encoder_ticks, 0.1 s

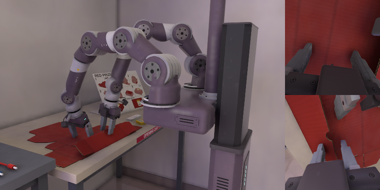R joints -32 33 42 85 -29 13 -27, 420 13 50, 20 0 -98, 98 -6 20, 39. L joints -4 55 26 71 39 33 -119, 509 80 19, 0 -34 -94, -100 -1 0, 94. Torso joints 723. Base. Camera -293 926 435, 49 -85 -18, -87 -50 2
1680,2420,2523,3014,1723,2194,1744,39,2000,2671,2344,2854,2490,2422,694,94,723,0,0,2048

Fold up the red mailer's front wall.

1675,2415,2460,3064,1808,2249,1658,38,1998,2681,2353,2851,2498,2414,677,94,722,0,0,2048
